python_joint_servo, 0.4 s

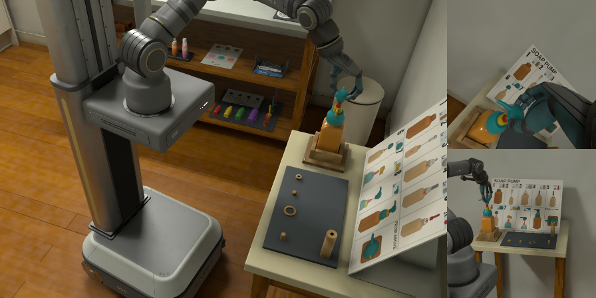R joints -74 54 -87 92 65 52 -18, 563 151 217, 0 0 -100, 100 -2 0, 25, tips 14 20 104, 20 57 105, 5 58 105. Torso joints 529. Base. Camera 711 -759 812, -34 65 -68, 87 49 3
arm.servo_j([-1.297, 0.944, -1.525, 1.598, 1.139, 0.900, -0.319])
arm.gripper.move(0.025)
arm.move_thumb(0.014, 0.020, 0.104)
arm.move_index(0.020, 0.057, 0.105)
arm.move_middle(0.005, 0.058, 0.105)
torso.move(0.529)
base.move(0.000, 0.000, 0.000)

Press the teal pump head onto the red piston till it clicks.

arm.servo_j([-1.300, 0.948, -1.513, 1.614, 1.146, 0.882, -0.322])
arm.gripper.move(0.010)
arm.move_thumb(0.015, 0.031, 0.101)
arm.move_index(0.019, 0.051, 0.104)
arm.move_middle(0.005, 0.053, 0.104)
